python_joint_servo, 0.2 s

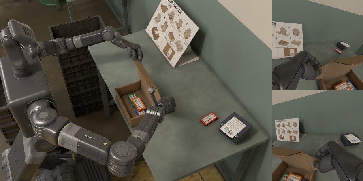R joints 85 53 -103 95 79 -18 66, 561 -150 195, 3 70 -71, 100 -5 0, 5, tips 15 33 125, 22 53 126, 4 52 126, -12 57 122, -27 68 110. L joints 41 39 -32 89 71 -55 35, 570 158 195, -2 -71 -71, -100 3 0, 0, tips 15 -39 124, 21 -53 125, 4 -53 125, -13 -53 122, -27 -51 109. Torso joints 354. Base. Camera 72 -1005 1415, 25 60 -76, 91 -41 -3
right.servo_j([1.486, 0.933, -1.789, 1.661, 1.377, -0.321, 1.155])
right.gripper.move(0.005)
right.move_thumb(0.015, 0.033, 0.125)
right.move_index(0.022, 0.053, 0.126)
right.move_middle(0.004, 0.052, 0.126)
right.move_ring(-0.012, 0.057, 0.122)
right.move_little(-0.027, 0.068, 0.110)
left.servo_j([0.713, 0.673, -0.554, 1.557, 1.244, -0.954, 0.615])
left.gripper.move(0.000)
left.move_thumb(0.015, -0.039, 0.124)
left.move_index(0.021, -0.053, 0.125)
left.move_middle(0.004, -0.053, 0.125)
left.move_ring(-0.013, -0.053, 0.122)
left.move_little(-0.027, -0.051, 0.109)
torso.move(0.354)
base.move(0.000, 0.000, 0.000)

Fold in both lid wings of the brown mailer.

right.servo_j([1.486, 0.933, -1.789, 1.663, 1.373, -0.322, 1.159])
right.gripper.move(0.001)
right.move_thumb(0.015, 0.038, 0.125)
right.move_index(0.021, 0.052, 0.126)
right.move_middle(0.004, 0.053, 0.126)
right.move_ring(-0.012, 0.052, 0.122)
right.move_little(-0.027, 0.062, 0.110)
left.servo_j([0.711, 0.674, -0.554, 1.562, 1.237, -0.953, 0.624])
left.move_thumb(0.017, -0.058, 0.117)
left.move_index(0.020, -0.046, 0.122)
left.move_middle(0.004, -0.049, 0.124)
left.move_ring(-0.012, -0.050, 0.121)
left.move_little(-0.027, -0.050, 0.109)
